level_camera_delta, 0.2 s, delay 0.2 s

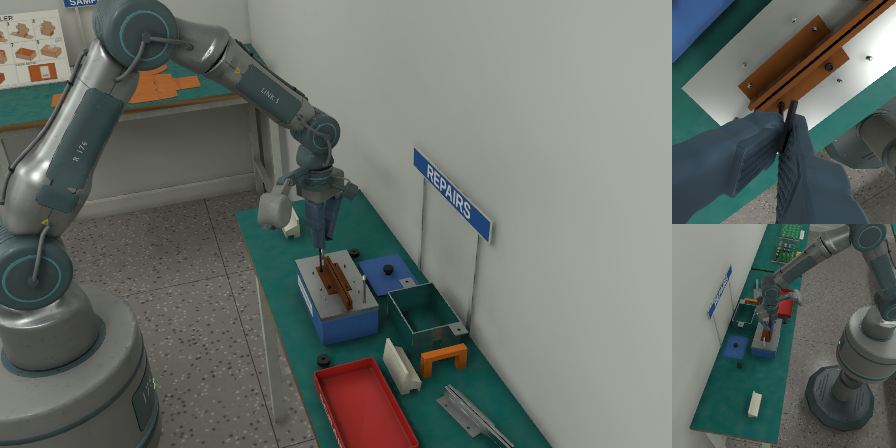R -59 735 1115, -1 100 -1, -64 -1 -77, 3. Base. Camera 898, -2 53 85, 100 3 0

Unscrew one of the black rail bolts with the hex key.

R501500502500405500497
